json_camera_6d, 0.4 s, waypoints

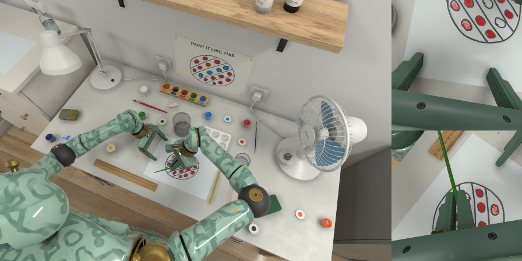R -95 152 924, -50 61 62, -48 -79 39, 5. L -167 82 1005, 49 58 65, -41 81 -42, 96. Base. Camera 1700, 1 -46 -89
{"right": {"position": [-0.095, 0.152, 0.924], "rotation": [-0.725, 0.103, -0.681, -0.478, -0.787, 0.390], "gripper": 0.005}, "left": {"position": [-0.167, 0.082, 1.005], "rotation": [0.770, 0.058, -0.636, -0.409, 0.810, -0.421], "gripper": 0.096}, "base": [0.000, 0.000, 0.000]}

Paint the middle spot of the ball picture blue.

{"right": {"position": [-0.087, 0.154, 0.924], "rotation": [-0.725, 0.103, -0.681, -0.478, -0.787, 0.390], "gripper": 0.000}, "left": {"position": [-0.167, 0.084, 1.010], "rotation": [0.775, 0.062, -0.629, -0.408, 0.809, -0.423], "gripper": 0.096}, "base": [0.000, 0.000, 0.000]}
